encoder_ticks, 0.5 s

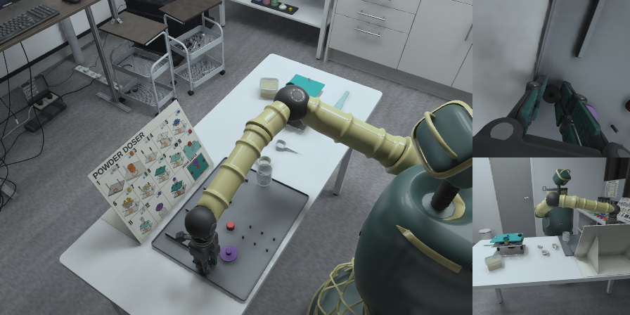R joints 110 -9 79 88 -69 -78 91, 568 365 33, 0 0 -100, 2 -100 0, 25. Torso joints 386. Base. Camera 160 798 1185, 37 -55 -75, -84 -55 -1
3304,1950,2947,3044,1266,1166,3082,25,386,0,0,2048

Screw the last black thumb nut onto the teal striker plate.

3329,2033,2965,3117,1279,1147,3076,18,386,0,0,2048
